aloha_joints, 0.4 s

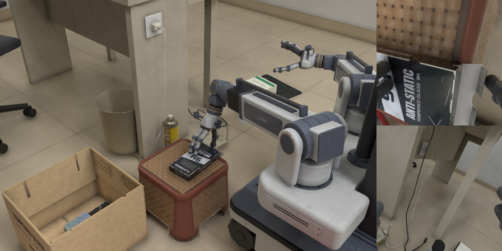R joints 53 77 5 91 -74 -39, 528 -406 430, 93 38 -5, 36 -83 43, 126, tips 0 -75 146, 12 74 147, -12 74 147. L joints -19 79 68 -23 -89 115, 497 119 228, -3 42 -91, 7 -91 -42, 108, tips 0 62 145, 12 -63 147, -12 -63 146. Torso joints 31. Camera -341 1031 1172, 59 -58 -56, -71 -70 -1
[-0.323, 1.385, 0.068, -0.394, -1.560, 2.009, 0.86, 0.000, 0.062, 0.145, 0.012, -0.063, 0.147, -0.012, -0.063, 0.146, 0.917, 1.338, 0.005, 1.585, -1.299, -0.677, 1.00, 0.000, -0.075, 0.146, 0.012, 0.074, 0.147, -0.012, 0.074, 0.147, 0.031]

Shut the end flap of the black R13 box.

[-0.323, 1.382, 0.069, -0.399, -1.565, 2.009, 0.79, 0.000, 0.058, 0.145, 0.012, -0.058, 0.147, -0.012, -0.059, 0.147, 0.917, 1.338, 0.005, 1.585, -1.299, -0.677, 1.00, 0.000, -0.075, 0.146, 0.012, 0.074, 0.147, -0.012, 0.074, 0.147, 0.031]
